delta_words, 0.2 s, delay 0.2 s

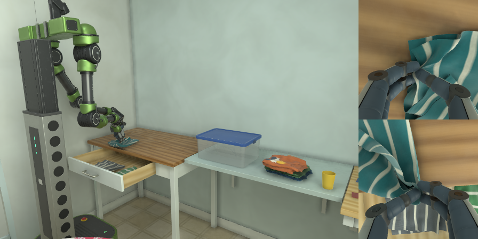R -469 549 1945, 18 95 27, 79 3 -61, 0, tips 0 -5 141, 12 7 144, -12 7 144. L -526 598 2189, 4 100 -3, 82 -5 -57, 0, tips 0 4 141, 12 -7 144, -12 -7 145. Base. Camera 1400, 0 20 98, 100 2 0

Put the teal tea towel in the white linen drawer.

R right 0t500515492i500486493m500486493 L up 23 away 1t500485492i500514493m500516493 B500500500
